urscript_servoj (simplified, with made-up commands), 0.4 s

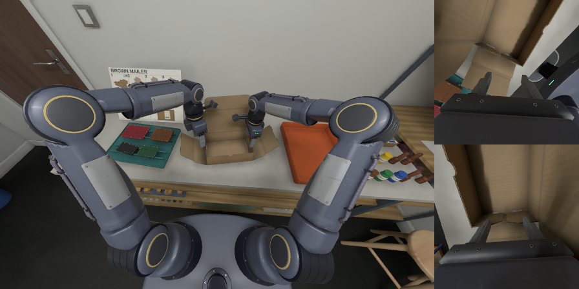R joints 1 41 20 85 -35 66 -66, 524 -141 84, 0 0 -100, 99 15 0, 72. L joints -8 31 16 90 -23 74 -26, 455 101 152, -8 -4 -100, -86 -51 9, 66. Torso joints 423. Base. Camera 45 3 649, 61 3 -79, 4 -100 0
right: servoj([0.0191, 0.7092, 0.3419, 1.4822, -0.6176, 1.1538, -1.1564])
right: rq_move(89)
left: servoj([-0.1413, 0.5344, 0.2861, 1.5696, -0.4086, 1.2874, -0.4565])
left: rq_move(101)
set_torso([0.423])
set_base([0.000, 0.000, 0.0000])

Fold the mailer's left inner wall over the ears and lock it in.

right: servoj([0.0245, 0.7286, 0.3390, 1.4762, -0.6150, 1.1551, -1.1640])
right: rq_move(88)
left: servoj([-0.1251, 0.4221, 0.1767, 1.6382, -0.3477, 1.2348, -0.0892])
set_base([0.000, 0.000, 0.0002])
